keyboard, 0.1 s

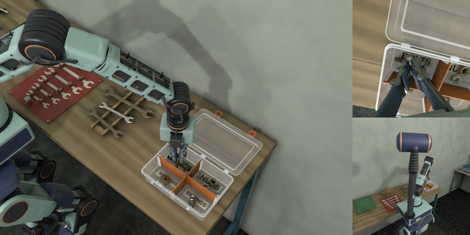R 3 1011 637, 0 100 0, 99 0 -16, 8. Base. Camera 1851, 0 79 62, 100 0 0

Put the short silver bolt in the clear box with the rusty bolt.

> z10
